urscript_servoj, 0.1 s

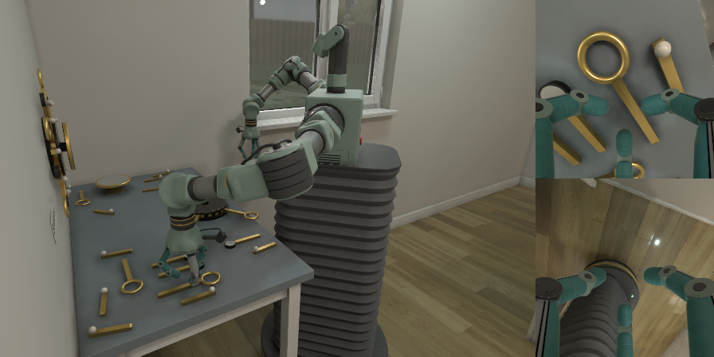R joints -51 131 20 107 -87 57 -13, 444 -383 923, 0 0 -100, -83 -56 0, 48, tips 0 -32 146, 28 16 146, -27 16 146. L joints 46 91 -66 109 -120 85 131, 324 527 868, -1 0 -100, -73 69 0, 38, tips 0 27 133, 23 -14 132, -23 -14 133. Torso joints 379. Base. Camera -54 1166 1404, 24 -91 -35, -97 -26 1
servoj([-0.8879, 2.2877, 0.3508, 1.8702, -1.5247, 0.9864, -0.2324]) # right
rq_move(170) # right
set_thumb([0.000, -0.032, 0.146]) # right
set_index([0.028, 0.016, 0.146]) # right
set_middle([-0.027, 0.016, 0.146]) # right
servoj([0.8092, 1.5882, -1.1514, 1.8940, -2.0956, 1.4763, 2.2810]) # left
rq_move(187) # left
set_thumb([0.000, 0.027, 0.133]) # left
set_index([0.023, -0.014, 0.132]) # left
set_middle([-0.023, -0.014, 0.133]) # left
set_torso([0.379])
set_base([0.000, 0.000, 0.0000])

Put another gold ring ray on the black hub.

set_index([0.027, 0.016, 0.145]) # right
set_middle([-0.027, 0.016, 0.147]) # right
servoj([0.7751, 1.5657, -1.1788, 1.8735, -2.1065, 1.4050, 2.3087]) # left
rq_move(205) # left
set_thumb([0.000, 0.021, 0.133]) # left
set_index([0.019, -0.012, 0.133]) # left
set_middle([-0.019, -0.011, 0.133]) # left
set_base([0.000, 0.000, -0.0002])
